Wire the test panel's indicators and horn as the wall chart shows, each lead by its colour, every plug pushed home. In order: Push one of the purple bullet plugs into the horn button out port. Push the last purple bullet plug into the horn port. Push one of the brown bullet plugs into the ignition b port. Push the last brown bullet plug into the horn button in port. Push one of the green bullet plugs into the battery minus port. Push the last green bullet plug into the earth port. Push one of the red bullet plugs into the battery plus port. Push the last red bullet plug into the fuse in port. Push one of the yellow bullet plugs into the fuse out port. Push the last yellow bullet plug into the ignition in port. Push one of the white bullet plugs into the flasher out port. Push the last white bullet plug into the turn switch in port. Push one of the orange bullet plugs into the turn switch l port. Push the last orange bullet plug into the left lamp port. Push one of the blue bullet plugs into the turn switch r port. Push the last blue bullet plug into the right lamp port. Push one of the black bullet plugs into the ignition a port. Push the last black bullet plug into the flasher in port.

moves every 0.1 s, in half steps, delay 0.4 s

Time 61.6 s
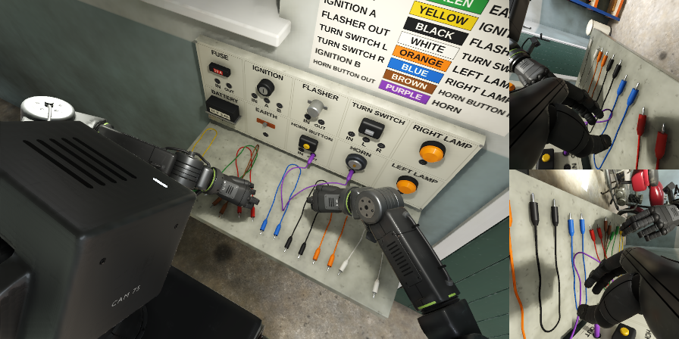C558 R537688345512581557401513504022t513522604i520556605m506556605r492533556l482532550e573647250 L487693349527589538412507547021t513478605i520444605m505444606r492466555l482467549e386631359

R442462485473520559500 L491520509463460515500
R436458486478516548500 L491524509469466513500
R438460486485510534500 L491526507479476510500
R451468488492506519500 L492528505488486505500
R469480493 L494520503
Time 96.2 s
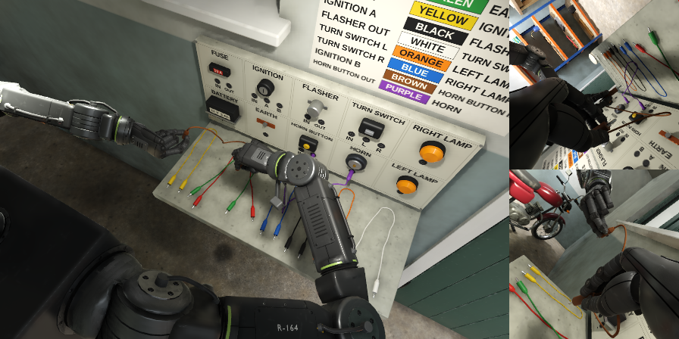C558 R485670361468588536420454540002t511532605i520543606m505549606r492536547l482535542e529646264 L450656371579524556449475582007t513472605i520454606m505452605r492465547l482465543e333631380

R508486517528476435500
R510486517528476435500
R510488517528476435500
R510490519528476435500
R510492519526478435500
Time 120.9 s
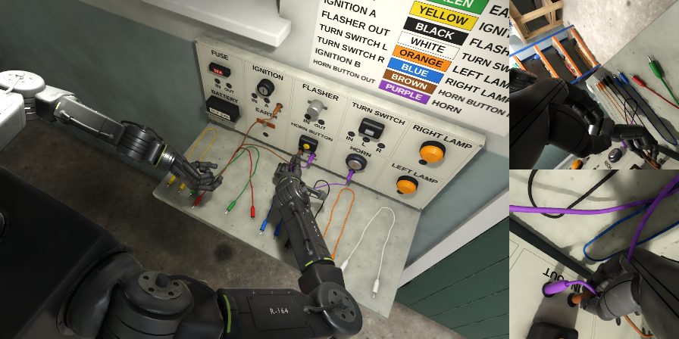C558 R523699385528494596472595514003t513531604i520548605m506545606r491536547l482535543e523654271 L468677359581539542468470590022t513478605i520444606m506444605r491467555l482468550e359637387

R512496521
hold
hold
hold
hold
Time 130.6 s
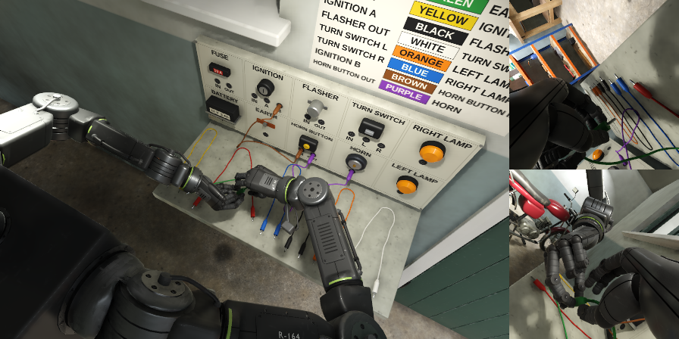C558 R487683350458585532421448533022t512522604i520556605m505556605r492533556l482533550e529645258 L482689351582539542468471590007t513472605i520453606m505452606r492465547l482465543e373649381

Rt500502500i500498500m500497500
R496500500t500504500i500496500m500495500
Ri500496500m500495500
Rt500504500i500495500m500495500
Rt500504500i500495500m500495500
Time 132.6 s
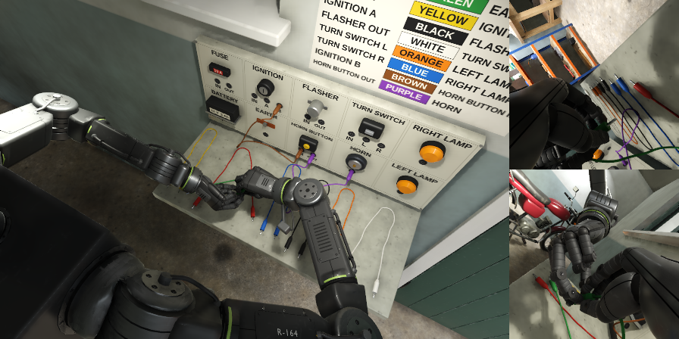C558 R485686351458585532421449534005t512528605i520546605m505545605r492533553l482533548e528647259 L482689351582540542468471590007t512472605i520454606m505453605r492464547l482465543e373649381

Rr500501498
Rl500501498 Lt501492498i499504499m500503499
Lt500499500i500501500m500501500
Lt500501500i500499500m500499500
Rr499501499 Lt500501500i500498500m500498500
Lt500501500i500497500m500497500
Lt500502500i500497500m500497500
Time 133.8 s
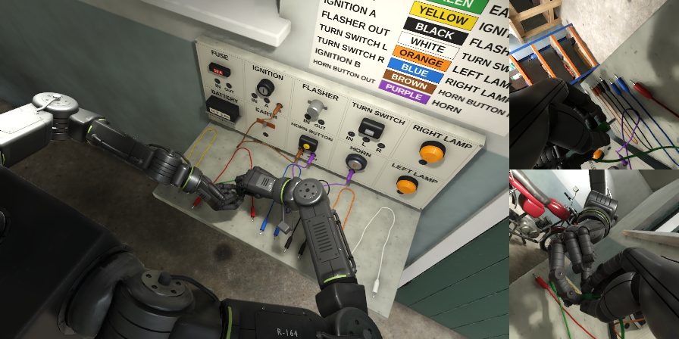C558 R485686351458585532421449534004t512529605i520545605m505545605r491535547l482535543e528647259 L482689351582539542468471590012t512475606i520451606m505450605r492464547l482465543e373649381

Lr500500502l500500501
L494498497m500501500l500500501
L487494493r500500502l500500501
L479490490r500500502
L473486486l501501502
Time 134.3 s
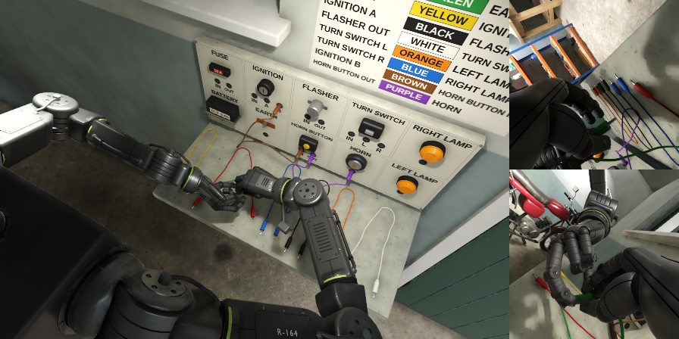C558 R485686351458585532421448534004t512529605i520546605m505545605r491535547l482535543e528647259 L482689351582539542468471590022t512478604i520444605m505443605r492466553l481466548e373649381

R500498498t500510497r500501500 L463488493500500502500
R502498496 L453496508496498504500
R504496496500502500500 L440504526489492513500
R506494495500504500500 L429510541476486524500
R506494495500508498500 L428512545465478537500
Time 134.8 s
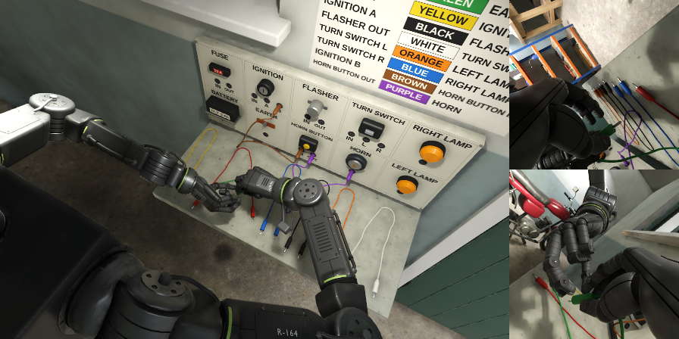C558 R485686351458585532421448534004t512529605i520546605m505545605r491535547l482535543e528647259 L479688349582540542468471590022t512478604i520444605m505444605r492466555l482467550e371650381

R503494494500510498500 L434510542458474544500
R503494494500510498500 L443510537454472548500
R503494494500510498500 L451512535452472551500
R504496496498510498500 L457512532453472553500
R504496496498510498500 L461514530453472553500
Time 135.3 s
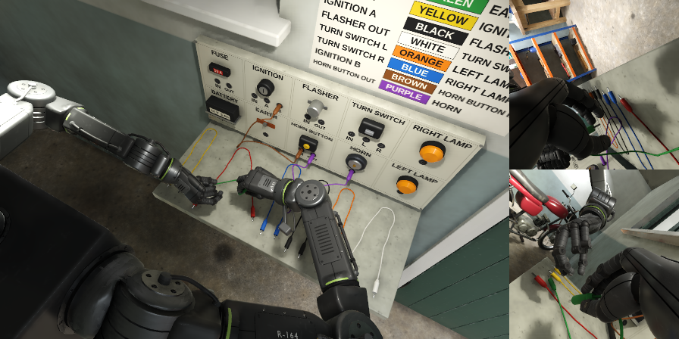C558 R487685351460585533422449536004t512529605i520546605m505545605r491536547l482535543e528646258 L466690356570557542464478591022t512478604i520444605m505444605r492466556l482467550e362643385

R504496496498510500500 L466516527452472551500
R504494496500510500500e507484489 L472516525452472551500
R504494496500510498500e507484489 L476520520454474548500
R503494494500510498500 L478524518458476544500
R503494494 L481530514467480535500
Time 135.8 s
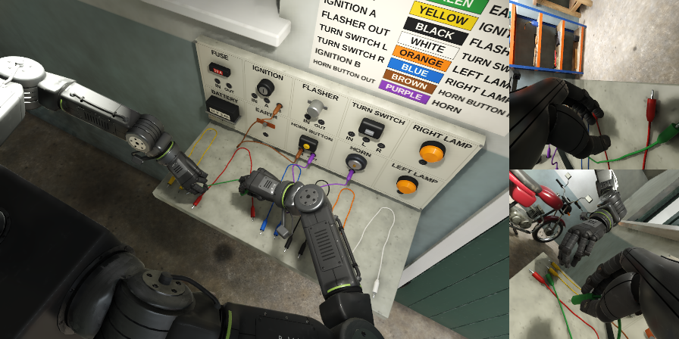C558 R488684350463586535424450542004t512529605i520546605m505545605r491536547l482535543e529644255 L456693362540587530452492587022t512478604i520444605m505444605r492466556l482467550e361630389

R504496496500504500500 L485534511480488522500
R502496496500502500500 L489530507491494511500
R500498498 L492520503
hold
hold
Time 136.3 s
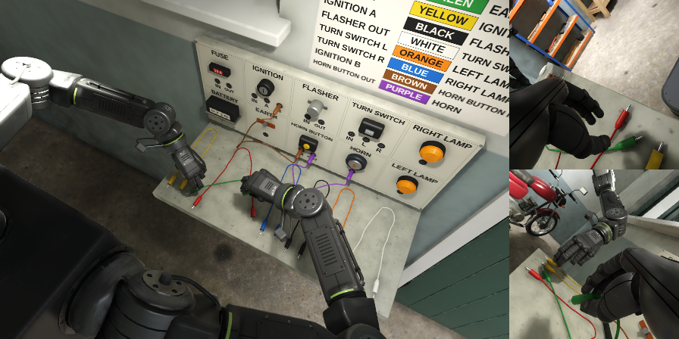C558 R489683349466586537427451547004t512529605i520546605m505545605r491536547l482535543e530641252 L449700366503600502437500578022t512478604i520444605m505444605r492466556l482467550e365631389

hold
hold
L496506502500504500500
L496512504500510500500
L494520505500522500500e518510496
L494524505500532500500e528512495
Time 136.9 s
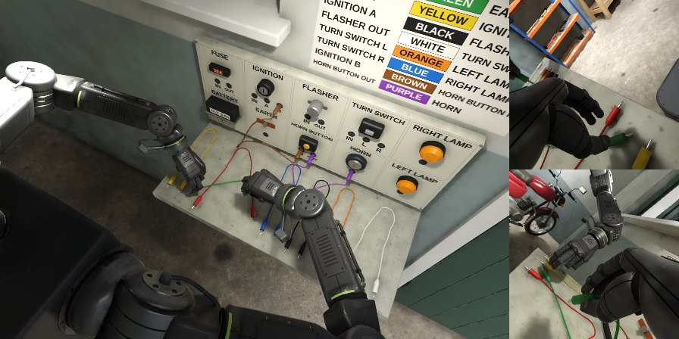C558 R490683349466586538427451548004t512529605i520546605m505545605r491536547l482535543e530641252 L448703366500600500436500577022t512478604i520444605m505444605r492466556l482467550e366633389

L494526505500538500500
L494528505500536500500
L496530502500526500500
L496532500
L496526500
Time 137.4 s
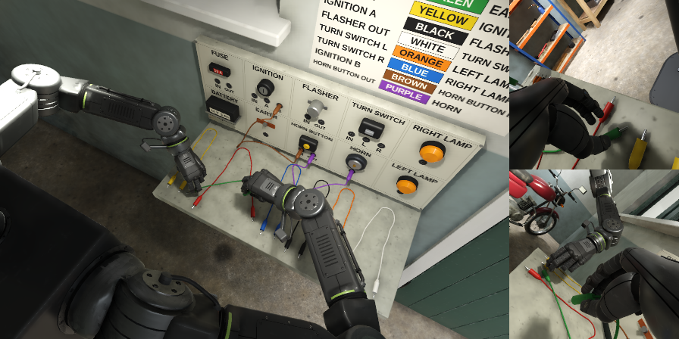C558 R490683349466586538427451548004t512529605i520546605m505545605r491536547l482535543e530641252 L447707367500600500446500584022t512478604i520444605m505444605r492466556l482467550e368635388

L496520498t501497500i499502500m500502500
L498512500t501495500i499504500m500505500
L498508500i500504500
Lt500496500i500504500m500505500
L498502498t500496500i500504500m500505500
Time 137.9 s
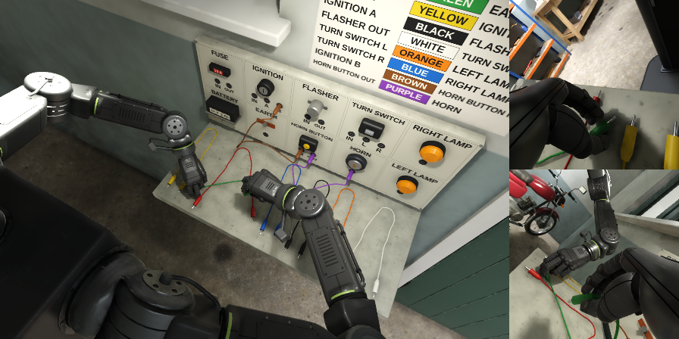C558 R490683349466586538427451548004t512529605i520546605m505545605r491536547l482535543e530641252 L447713368500600499459500591021t512478604i520444605m505444605r492466556l482467550e373639386

Lt500496500i500505500m500505500
Lt500495500i500505500m500503500
Lt500499500i500505500m500499500
Lt500497499i500501500m500502499
Lt500492497i499502499m500504498r500500499l500500499
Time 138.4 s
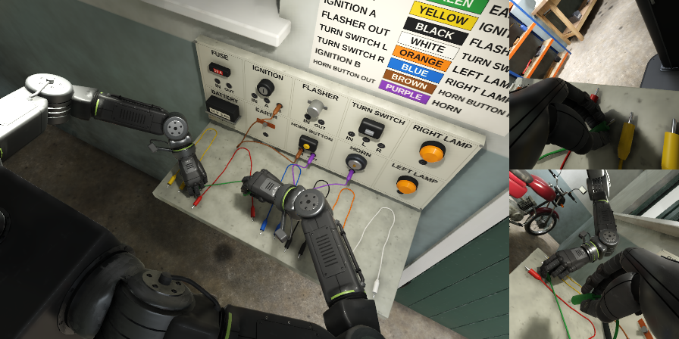C558 R490683349466586538427451548004t512529605i520546605m505545605r491536547l482535543e530641252 L447714368500600500459500591011t513474605i520450605m505451605r492466556l482467550e373640386

Lt501486496i499504498m500507498r500500497l500500498
L498494498t501484494i499506497m499507497
R498498502500500498500 L498484498t501485495l501500498
R497494514503498492500 L498470500r500500498l501500498
R493492531506494481500 L496458500502500498500r500500498
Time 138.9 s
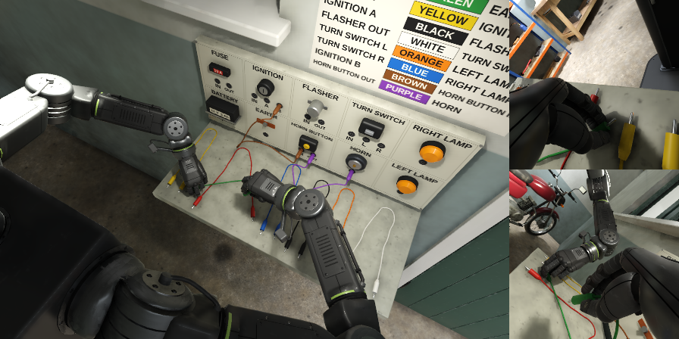C558 R490683349466586538427451548004t512529605i520546605m505545605r491536547l482535543e530641252 L447714368500600500459500591008t513473605i520452605m506452605r492466555l482467550e373640386

R484494544513488465500 L490440503503502494500r500500498l500500498e477464514
R476498550519482448500 L482426506507502489500
R470502551524478438500m500493497 L477426510514504481500r500500498l500500498
R468504549526476433500t501512496m500493496 L473436509520508472500
R466508547526476431500t501513496i499495498m499492496 L473450509523508466500
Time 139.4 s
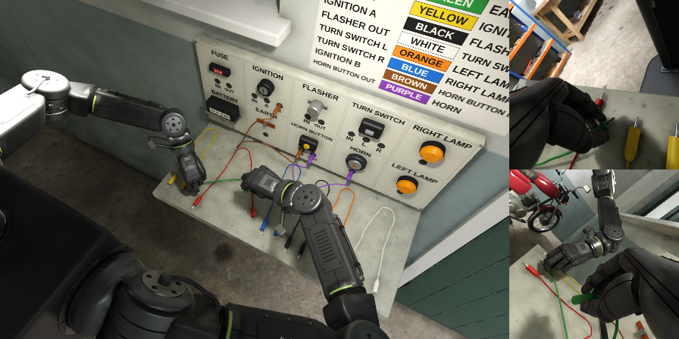C558 R489683352471587539423454545004t512529605i520546605m505545605r491536547l482535543e530641254 L447709368500600500459500591007t513472604i520452605m505452605r492466551l483467547e372638387

R466510547526474431500 L473458509525510464500r500499498l500499499
R464514549526474431500 L473464509525510464500
R464516549526474431500 L471466511525510464500
R465518551528476431500 L469468511525510464500e424488483
R465518553528476431500 L467470513527510461500t500487496r499499499l500499499e422486479
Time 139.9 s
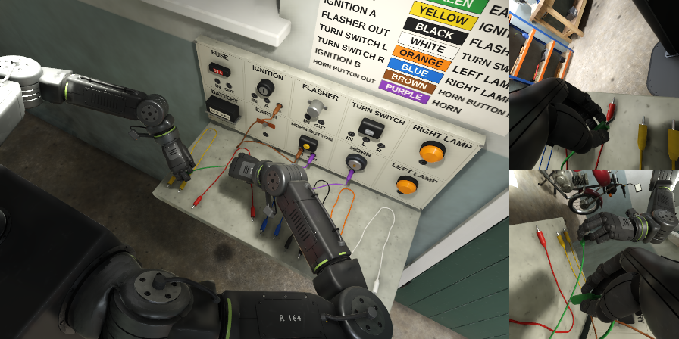C558 R485684363503586552404488525004t512529604i520545605m505545605r491536547l482535543e530642266 L443696371518598512463495593007t513472604i520452605m505452605r492467549l482467545e360630389

R465520553528476431500 L465472513527510461500
R465522553526476433500 L463474515527510463500
R467524553526476431500 L461476518525508464500
R469524553526476431500 L462476520525508464500
R471526553526474431500 L460478520525510464500
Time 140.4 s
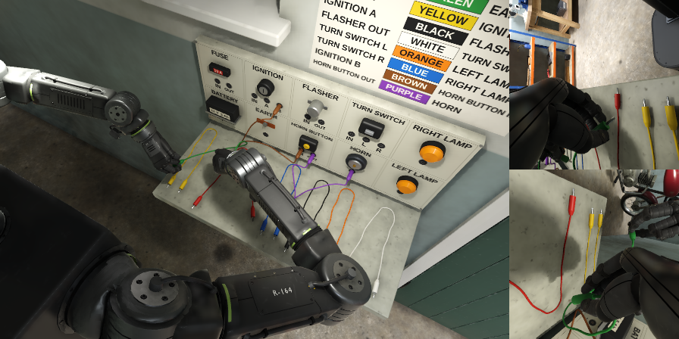C558 R478688375530565570406533509003t512529604i520545605m504544605r491536547l482535543e527646280 L438688374544585528467487593007t513472604i520452605m505452605r492465548l482466543e344627386

R473526553526474431500 L458480522525510464500
R475528556526474431500 L452480524525510464500
R479528560526476433500 L446480529525508466500
R484530570523478442500 L443480533521506470500
R489530575518482452500 L443480535518504478500
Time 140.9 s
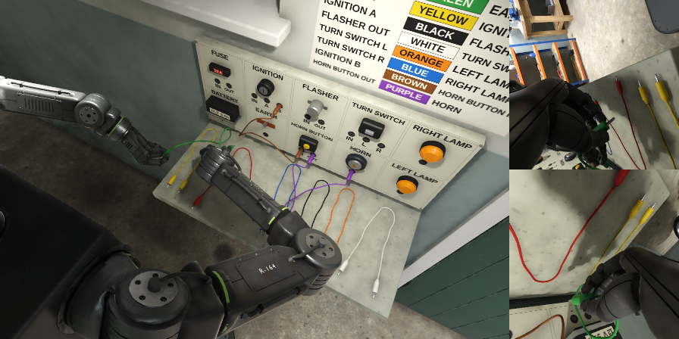C558 R472692388540532586432573504003t512529604i520545605m504544605r491536547l482535543e518652294 L430683378567564538469478592007t513472604i520452605m505452605r491465547l482465543e327625379

R496526569511488469500 L454482528513502485500
R505520554 L468486521
R509510531501498494500 L483492510
L492496503
Rt499510497m500494497
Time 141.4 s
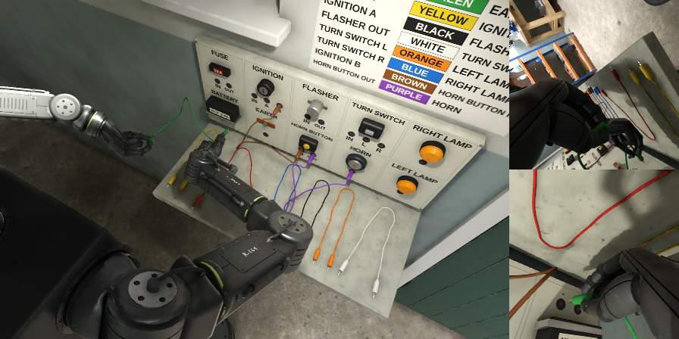C558 R468696403532501595467594510003t512529604i520545605m504544605r491536547l482535543e507655305 L419678385580542542468471590007t513472605i520452605m505452605r491465547l482465543e314624368

Rt499508497i499497499m500495497
hold
hold
hold
hold
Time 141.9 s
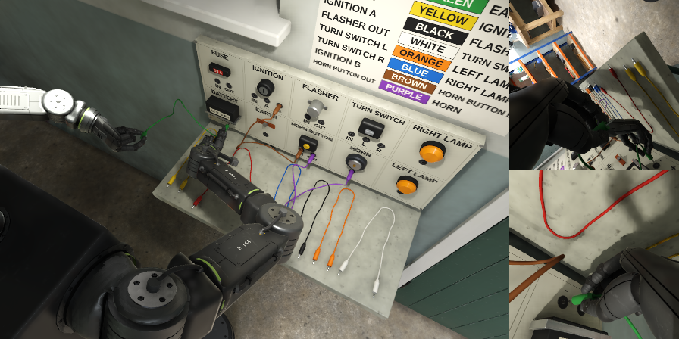C558 R468698409531498595471595511004t512529604i520545605m504544605r491536547l482535543e503655309 L416677388581539543467470590007t513472605i520452605m505452605r491465547l482465543e310622365

R504500496 L504498496
hold
Rt500510497i499496498m500494497
hold
hold
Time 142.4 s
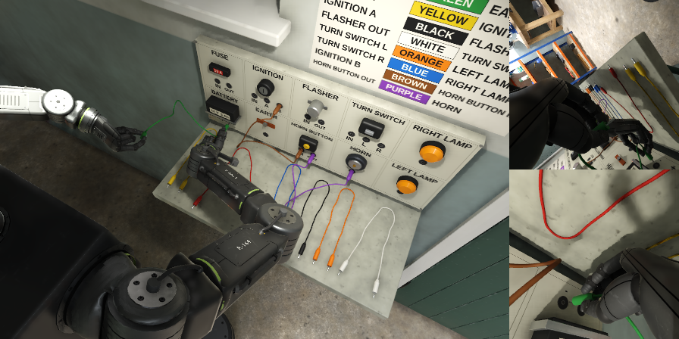C558 R468698409531498595471595511004t511529604i520546605m505545605r491536547l482535543e503655309 L416677388581539543467470590007t513472605i520452605m505452605r491465547l482465543e310622365

Ri499496499
R502500502502500500500
R505500508504500498500
R505500512506502497500t501511497
R505500510
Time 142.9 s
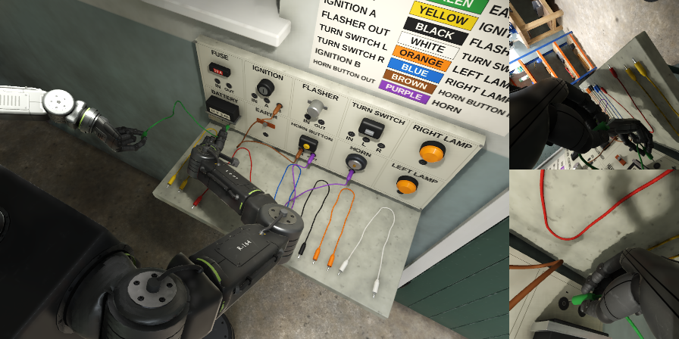C558 R469698409531498595471595511004t511529604i520545605m505545605r491536547l482535543e503656309 L416677387581539543467470590007t513472605i520452605m505452605r491465547l482465543e311622365

R505500508
R507498507
R507498509
R509498509
R507498507
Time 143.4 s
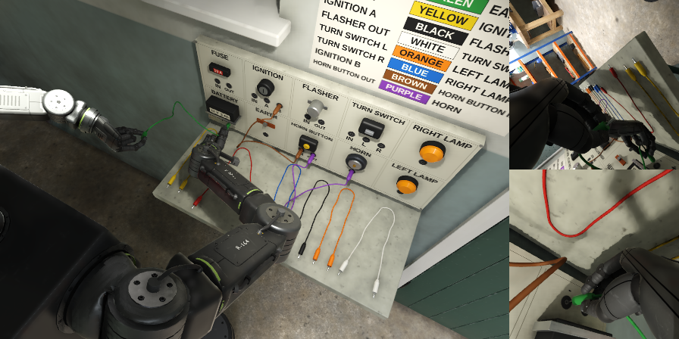C558 R470699411531496595472595514004t511529604i520545605m505545605r491536547l482535543e502656310 L416677387581539543467470590007t513472605i520452605m505452605r491465547l482465543e311622365

hold
R504498504t503514496i498494498 L502500498
Li498507498m500507496r500499500
hold
hold
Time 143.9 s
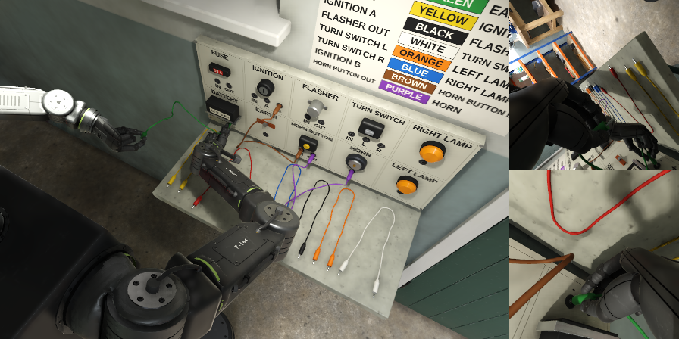C558 R471699412531495595472595514004t511529604i520545605m505545605r491536547l482535543e502656311 L416677387581539543467470590007t513472605i520452605m505452605r491465547l482465543e311622365

hold
hold
R507498505t502516494i498492497m500492497
R509498509t503519492i498491496m500491495
R511496511t503520492i498490496m500490495
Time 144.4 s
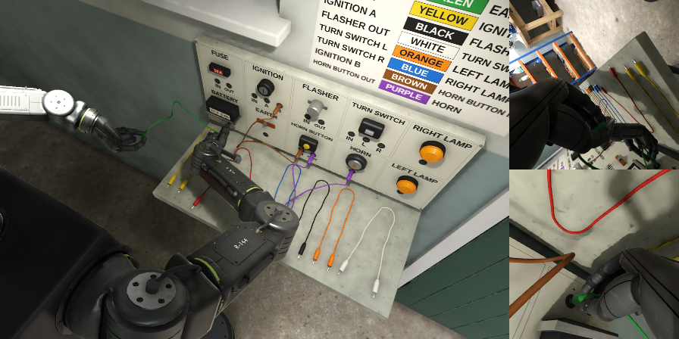C558 R471699413531495595472595514003t512530605i520546605m505545605r491536547l482535543e501656311 L416677387581539543467470590007t513472605i519453605m505453605r491464547l482465543e311622365

R511496511m499490495
R513496513
R515498515
R516498517
R516498519
hold
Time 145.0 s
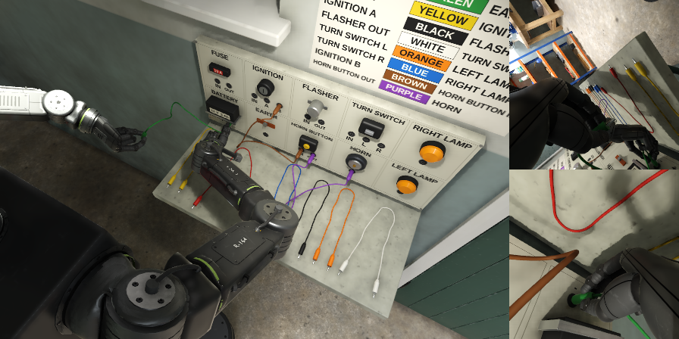C558 R471699414531496595472595514003t512530604i521545605m507545605r491536547l482535543e501655311 L416677387581539543467470590007t513472605i519453605m505453605r491464547l482465543e311622365

hold
hold
hold
hold
hold
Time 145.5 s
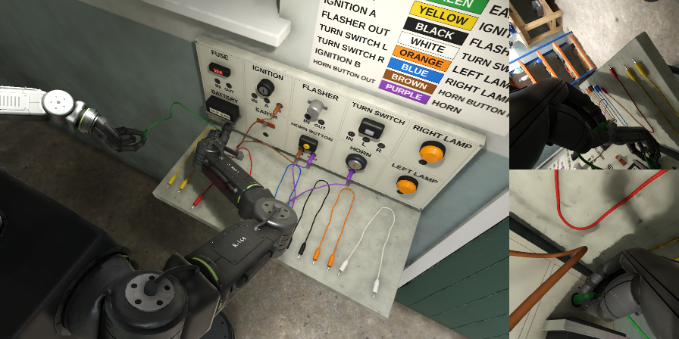C558 R472699415531496595472595514002t511530604i521544605m506545605r491536547l482535543e501655312 L416677387581539543467470590007t513472605i519453605m505453605r491464547l482465543e311622365

hold
R506498503t503519493i497492497m499491496
R504498496t502510497i499499499m499498498r500500501l500500501
R502498496t502498500i500506500m500507500r500499503l501499505
R502498496t502493500i501511500m500511500r500499505l501498506 Lt500486496m500506498
R499498494t502492500i501511500m501511500r500499504
R497498486t501493500i499507500m500507500r500499503l500499503
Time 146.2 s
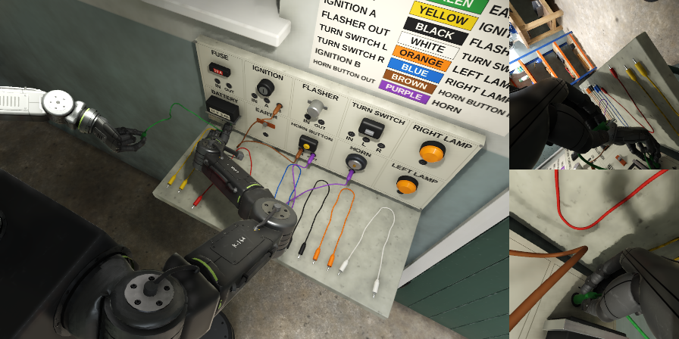C558 R472699415531496595472595514002t511530604i521544605m506545605r491536547l482535543e501655312 L416677387581539543467470590007t513472605i519453605m505453605r491464547l482465543e311622365

R487494467t500497500m500502500r500500504
R477488446500500502500i499500500r500500504 L504498496
R461472421493504515500r500500503 L505498493
R447454406487508529500r500499501 L507498493
R446444413478514546500 L507498493
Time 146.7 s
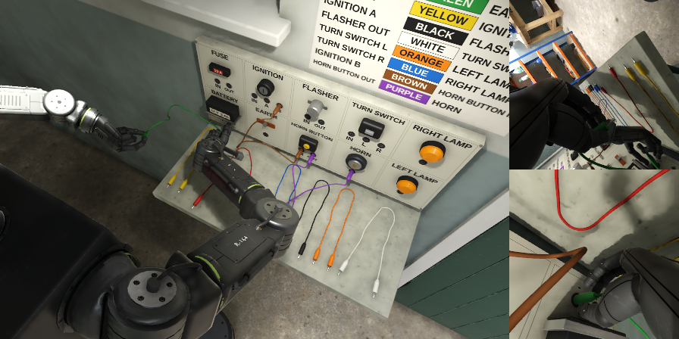C558 R472698415531495595472595514021t513523604i521556605m505557605r491534552l482533549e501655312 L416677388581539543467470590007t513472605i519453605m506452606r491464547l482465543e311622365

R449444430471518557500 L507498493
R457446448468522563500 L507498493
R462448457466522567500 L507500493
R465448463466522569500 L507500493
R465450465466522569500 L509498493
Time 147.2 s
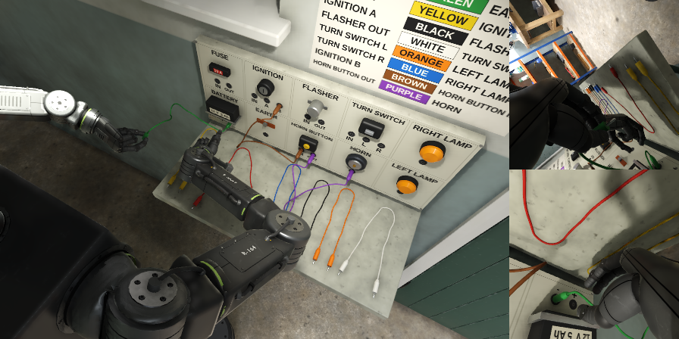C558 R465694401534503594463592510022t513522604i520556605m505557605r492534556l482532550e507656305 L417677387581539543467470590007t513472605i519453605m506452606r491464547l482465543e311622366

R465448467466522569500 L509498493
R465450469466522569500 L509498493
R467450473466522569500 L507498493
R468452475466522569500 L507498493
R468452477466522569500 L507498493
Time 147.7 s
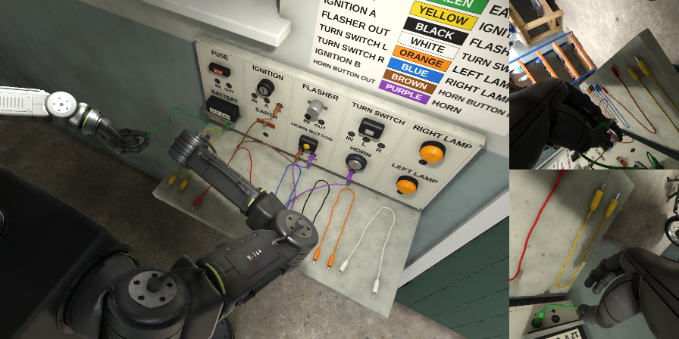C558 R456684390536545581423563499022t513522604i520556605m505557605r492533556l482532550e509654305 L419677386581539543467470590007t513472605i519453605m506452606r491464547l482465543e312623366

R468454479466522569500 L507498491
R470458483466522569500 L509498491
R470462485468522569500 L509498493
R471464487468522569500 L509498493
R469468489468522569500 L507500493
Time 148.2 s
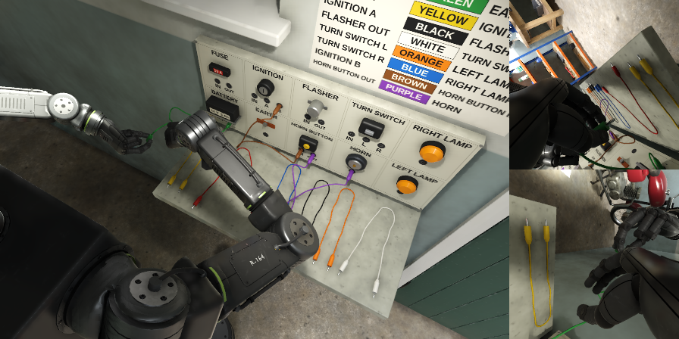C558 R448675384517577561402519503022t513522604i520556605m505557605r492533556l482532550e509655304 L420677385581539543467470590007t513472605i519453605m506452606r491464547l482465543e313623367

R465472491470520565500 L507500493
R461476495473518557500 L505498493t501487496m499507496
R458482500482512540500 L506498495
R458490506490506523500 L504498496
R470496505
